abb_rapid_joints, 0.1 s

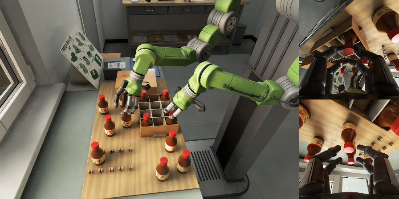R joints -27 4 31 72 151 94 64, 579 54 907, 42 20 -88, -43 90 0, 38, tips 18 -27 147, 18 27 147, -18 26 146, -18 -27 147. L joints -9 -45 39 114 162 98 35, 377 98 909, 39 -27 -88, 58 82 0, 20, tips 18 16 146, 18 -19 146, -18 -4 142, -18 5 142. Torso joints 778. Base. Camera 538 655 1454, -10 -76 -64, -99 12 1
T_ROB_R: MoveAbsJ [-27.2,4.0,30.7,71.6,151.0,93.5,63.6], vmax, fine, tool0;
T_ROB_R: g_MoveTo 38.4;
T_ROB_R: Set_thumb [18.3,-27.3,146.9];
T_ROB_R: Set_index [18.4,27.1,146.6];
T_ROB_R: Set_middle [-18.4,26.4,146.4];
T_ROB_R: Set_ring [-18.4,-26.6,146.7];
T_ROB_L: MoveAbsJ [-9.1,-44.8,38.7,113.7,161.9,98.5,34.8], vmax, fine, tool0;
T_ROB_L: g_MoveTo 19.5;
T_ROB_L: Set_thumb [18.3,16.5,146.1];
T_ROB_L: Set_index [18.4,-19.0,146.0];
T_ROB_L: Set_middle [-18.4,-4.5,141.9];
T_ROB_L: Set_ring [-18.4,5.3,141.7];
Set_torso [777.9];
Set_base [0.0,0.0,0.0];

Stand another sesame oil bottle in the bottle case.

T_ROB_R: MoveAbsJ [-27.3,4.0,30.5,71.5,151.1,93.3,63.7], vmax, fine, tool0;
T_ROB_R: g_MoveTo 20.7;
T_ROB_R: Set_thumb [18.3,-16.0,146.9];
T_ROB_R: Set_index [18.4,16.9,146.6];
T_ROB_R: Set_middle [-18.4,16.9,146.4];
T_ROB_R: Set_ring [-18.4,-16.0,146.7];
T_ROB_L: g_MoveTo 6.1;
T_ROB_L: Set_thumb [18.3,13.5,145.1];
T_ROB_L: Set_index [18.4,-13.6,144.6];
T_ROB_L: Set_middle [-18.4,-1.5,140.4];
T_ROB_L: Set_ring [-18.4,2.4,140.2];
Set_base [0.0,0.1,0.0];
